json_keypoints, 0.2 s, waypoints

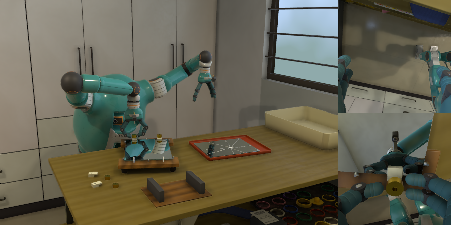R 360 -87 63, 1 0 -100, -44 -90 -1, 29, tips 0 -24 130, 12 23 130, -12 22 131. L 270 450 170, -1 0 -100, 0 -100 0, 126, tips 0 75 145, 12 -74 147, -12 -74 147. Base. Camera 1829 -1001 640, -77 59 -26, 61 79 0
{"right": {"points": [359.7, -87.7, 182.6, 371.1, -65.0, 62.8, 349.6, -109.4, 62.5], "thumb": [0.0, -23.9, 129.5], "index": [11.5, 22.6, 130.4], "middle": [-11.5, 22.4, 130.7]}, "left": {"points": [270.8, 449.7, 290.5, 269.9, 376.9, 170.3, 269.9, 523.0, 170.6], "thumb": [0.0, 75.1, 145.4], "index": [11.5, -74.0, 146.6], "middle": [-11.5, -74.0, 146.6]}, "base": [0.0, 0.0, 0.000]}

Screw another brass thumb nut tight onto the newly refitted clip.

{"right": {"points": [359.0, -88.1, 182.6, 358.4, -62.7, 62.8, 360.2, -112.1, 62.5], "thumb": [0.0, -24.1, 129.6], "index": [11.5, 23.2, 130.3], "middle": [-11.5, 22.5, 130.6]}, "left": {"points": [270.5, 449.4, 290.8, 269.6, 376.6, 170.6, 269.6, 522.7, 170.9]}}
